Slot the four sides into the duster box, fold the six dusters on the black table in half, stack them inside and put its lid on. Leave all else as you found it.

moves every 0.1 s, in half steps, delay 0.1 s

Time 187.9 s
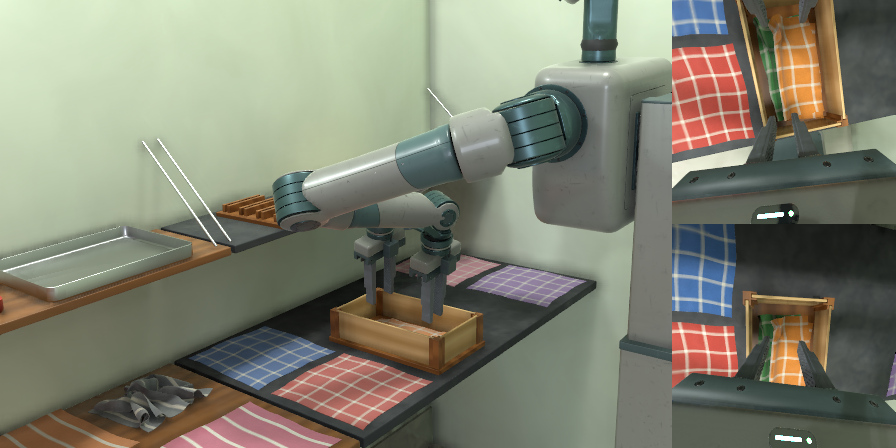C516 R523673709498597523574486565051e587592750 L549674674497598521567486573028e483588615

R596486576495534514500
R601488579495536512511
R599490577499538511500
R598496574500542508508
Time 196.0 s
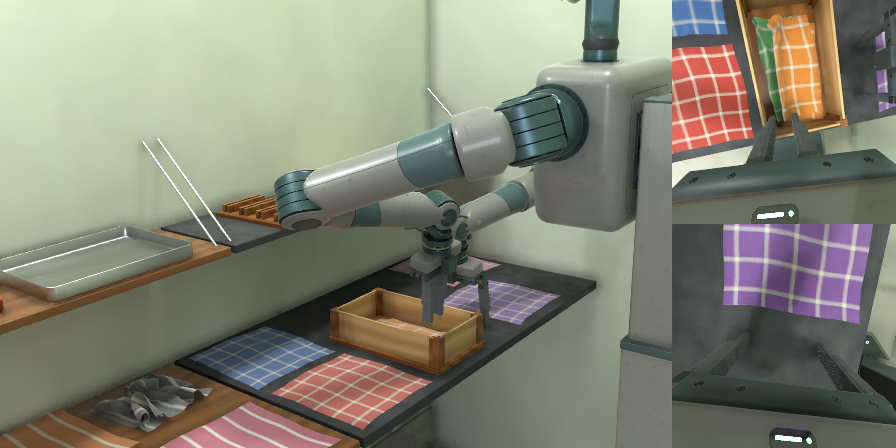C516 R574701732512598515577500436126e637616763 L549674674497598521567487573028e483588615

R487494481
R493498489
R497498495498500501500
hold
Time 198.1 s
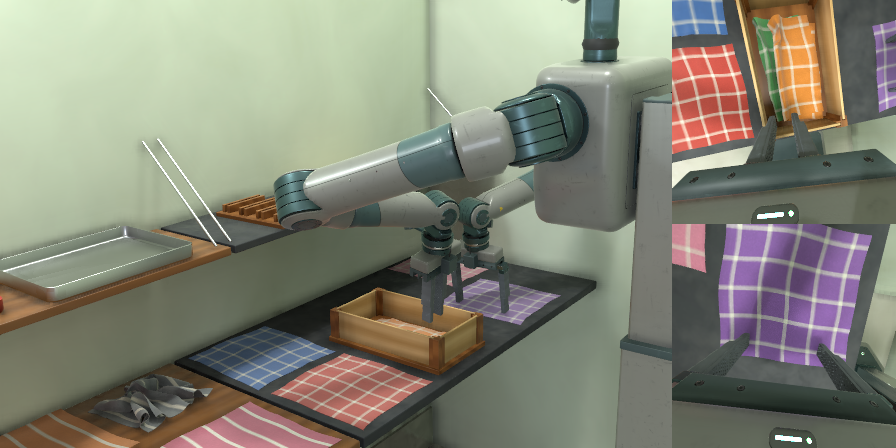C516 R592700752511599513577500436126e660607772 L549674674497598521567487573028e483588615

hold
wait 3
R499500498
R499504498
R499506498
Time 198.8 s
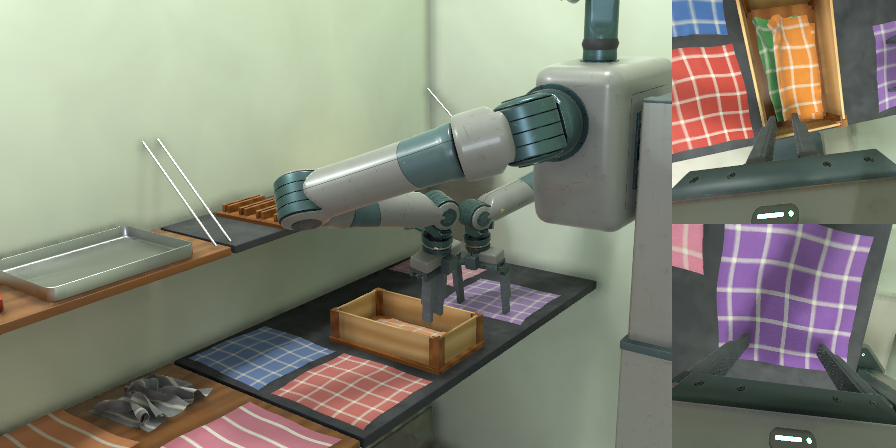C516 R592701753511599513577500436126e660607772 L549674674497598521567487573028e483588615

R501508498
R501508498
hold
R501506498
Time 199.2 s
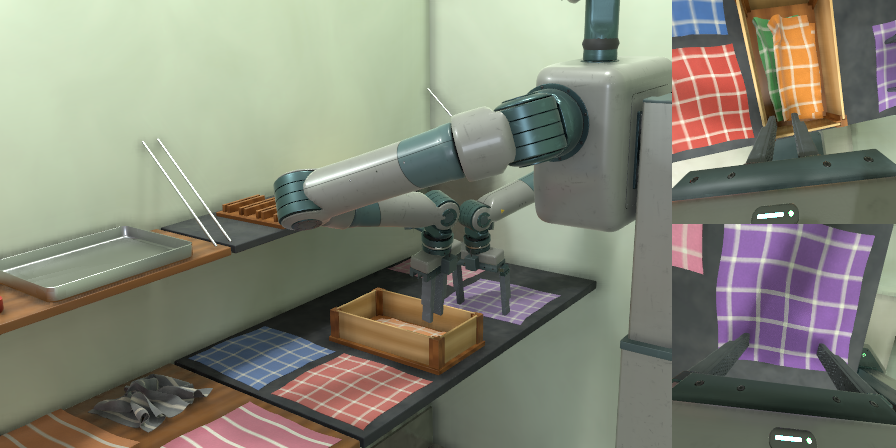C516 R592701753511599513576500436126e660607771 L549674674497598521567487573028e483588615

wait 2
R496506491
R490506484
R478506473
R469506461
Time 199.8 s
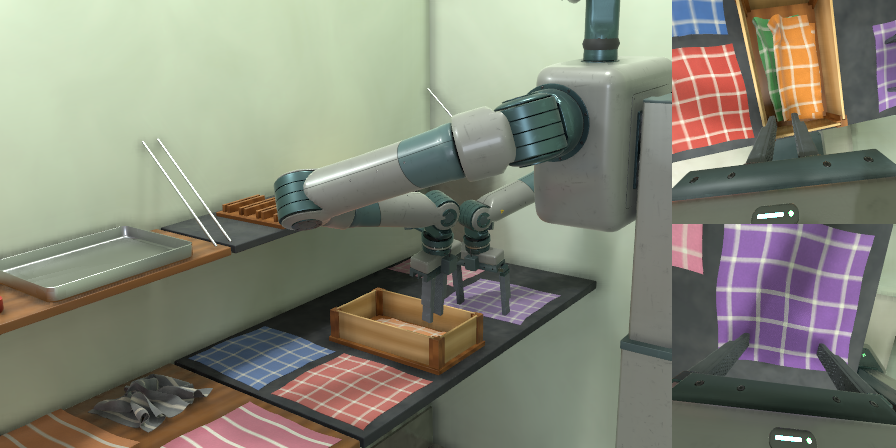C516 R592701752511598514576500435126e659608771 L549674674497598521567487573028e483588615

R463506454
R462506450
R462506448
R462506448
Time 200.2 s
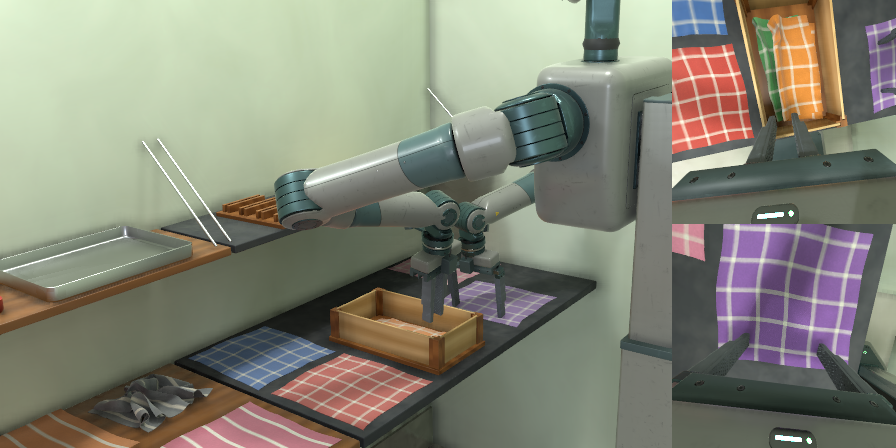C516 R587701747512598514576500435126e653611769 L549674674497598521567487573028e483588615

R462506448
R462506450
R462506450
R462506448
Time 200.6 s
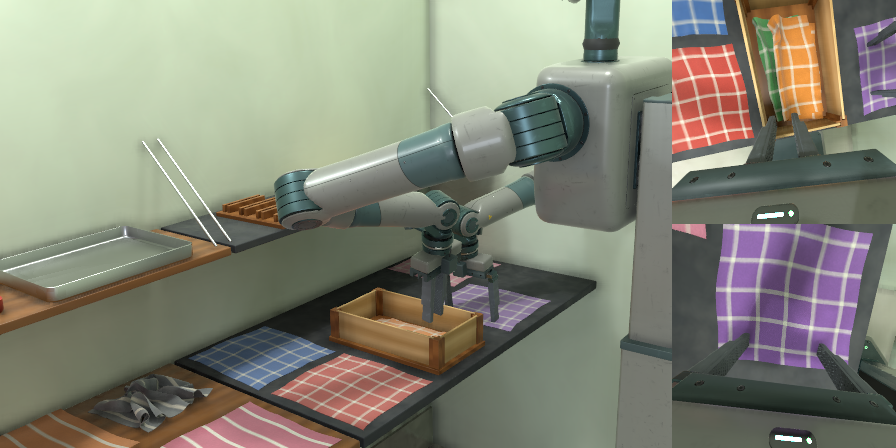C516 R581701740512598514576500435126e646614767 L549674674497598521567487573028e483588615

R462506448
R462506450
R463506454
R466506455
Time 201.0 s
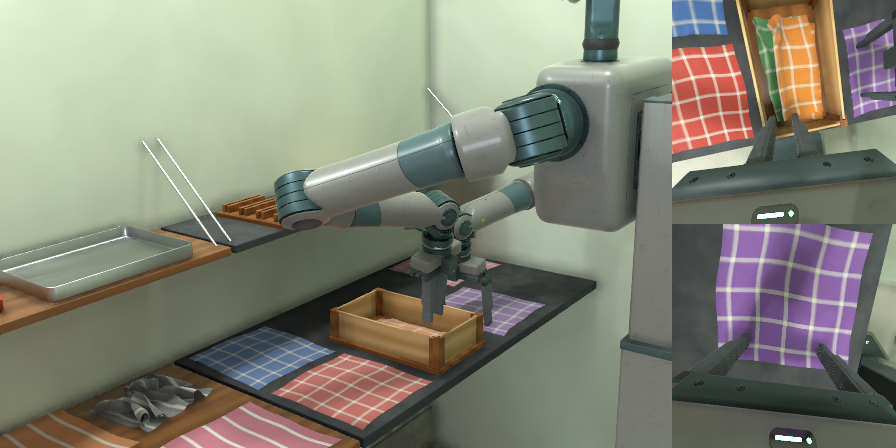C516 R576701734512598514576500435126e640616764 L549674674497598521567487573028e483588615

R471506462
R479506468
R486506479
hold
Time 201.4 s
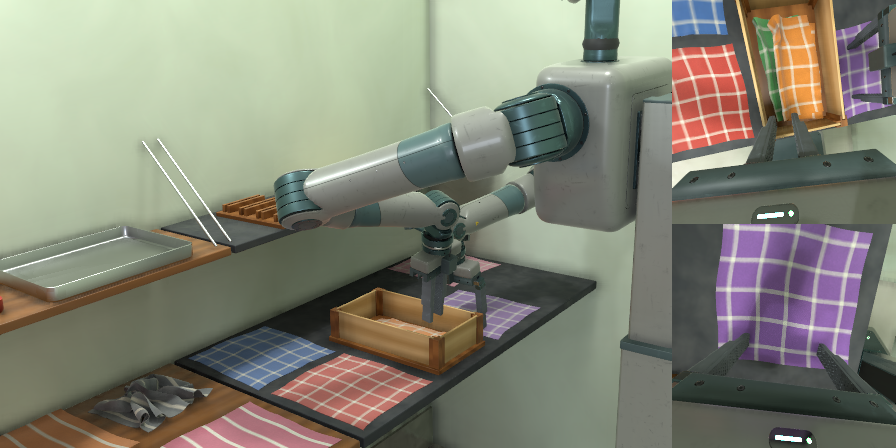C516 R572701730512598514576500435126e636618762 L549674674497598521567487573028e483588615

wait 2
R497506490
hold
R497504490499500502497 L499498498500500500503
R494488493499496502500 L504496501
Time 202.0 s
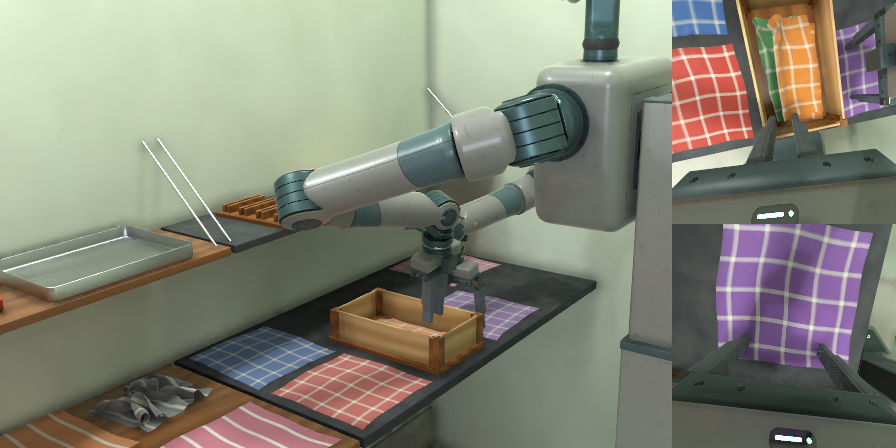C516 R572701729512598514576500435126e635618762 L549674674497598521567487573028e483588615

R494470500500490500493 L507494504498498501500
R493462512498480501500 L515492510496498501500
R496462524498470501494 L521492515494498502504
R498472532496460501500 L526494520494498502500
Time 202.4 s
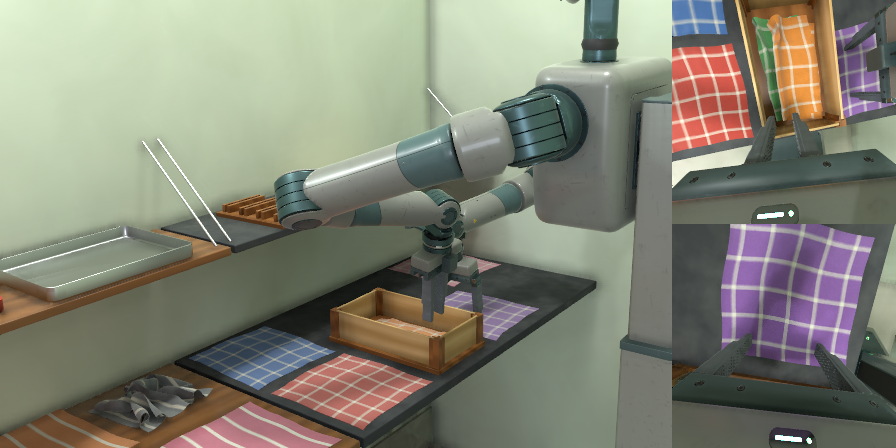C516 R570697729510598514580500441111e635615764 L550673675497598519566488574036e484588618

R497478536494456502493 L528496521492498500500
R498480540494454502500 L526496522492498500500
R496482540494454502494 L526496522492498500503
R498482540494452502500 L526494522494498500500
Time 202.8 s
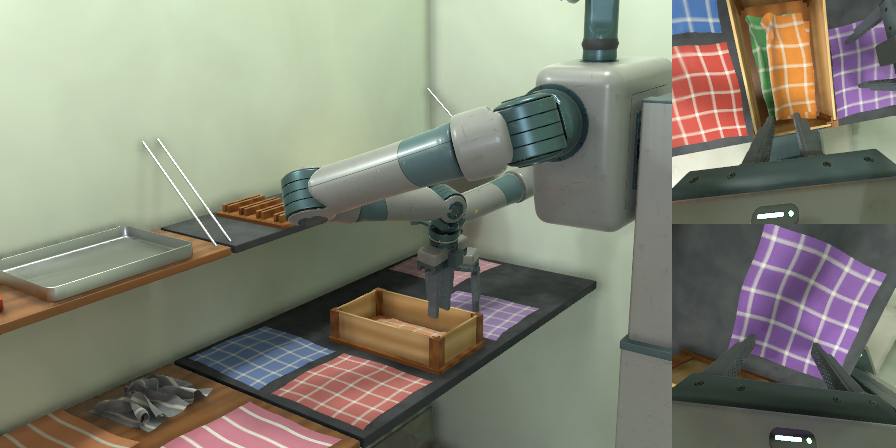C516 R570694735506599513592499461098e638609768 L554673679496599515566491575039e487589626

R498482538494452502493 L526494520494498502500
R498482538494452502500 L528494520494498502500e520496546
R498482538494454502493 L526494522494498502504
R497484536495454503500 L527496524494498500500
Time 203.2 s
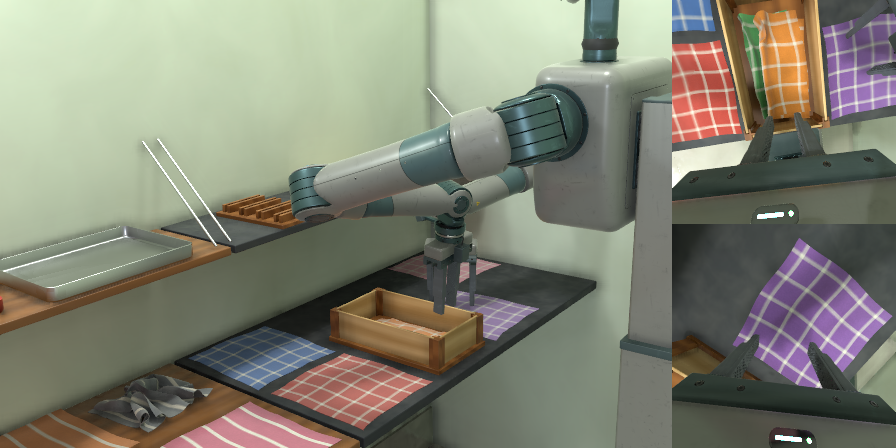C516 R569692741503599511599499486084e641603772 L558672682496599512565494576043e490588633

R497486536496454501494 L529496525494498500500
R498490533496454501500 L532496529494498500500
R498494532496454499493 L538498534496500499503
R499498529496452499500 L541498539496500499500
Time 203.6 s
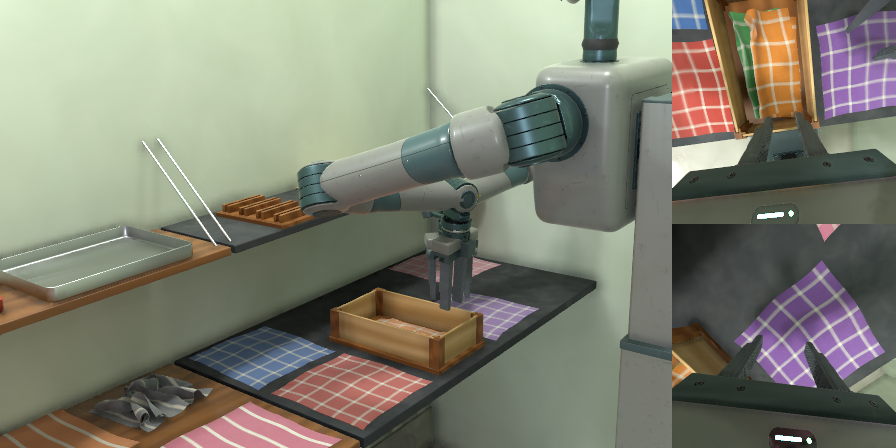C516 R569690747499600509599500511071e644599775 L563672687496600508564497577046e494589641

R499498527496452499494 L542500543496500499500
R499500527496452499500 L545500544496498499500e541504553
R499500527495454497493 L543500545498498499503e540500551
R499500527495454497500 L545500544498498499500
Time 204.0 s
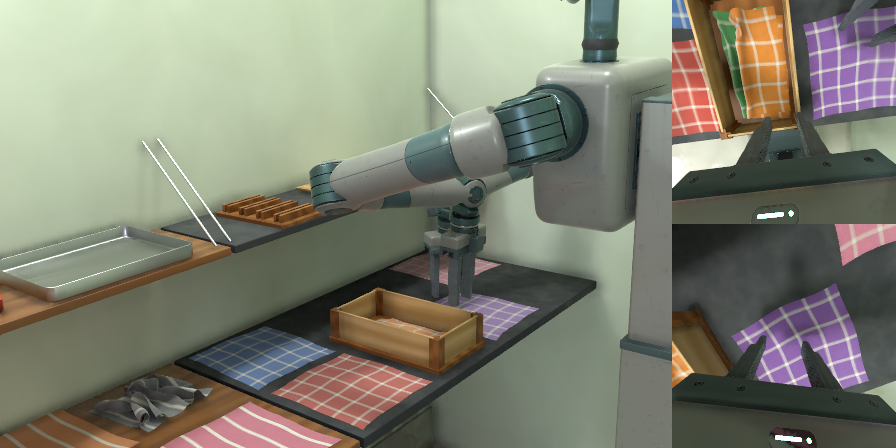C516 R569690752498600506593500536058e645596776 L569672694496600505564498577049e501590649

R499500527495454497494 L543498545498498499500
R498500525498454499500 L545500544498500499500
R500502525498456499500 L546502548498500499500
R499504521498462499500 L552512557498500499500
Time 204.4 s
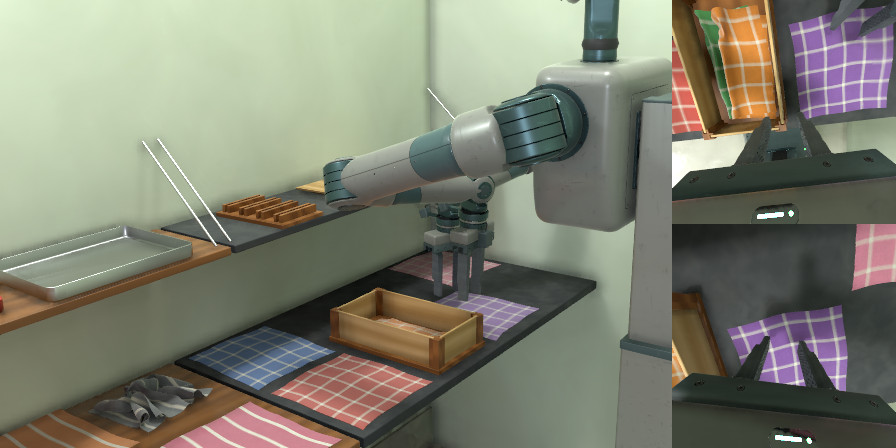C516 R568691756498600503581500558052e646593778 L576672701497600503563499578048e508590656

R500508516498468499500 L559522565497500497500
R501512510498476499500 L565532576497500497500e579522556
R500514508498480499497 L571540583497500497500e588524558
R502516506499484498497 L572544586e596526558
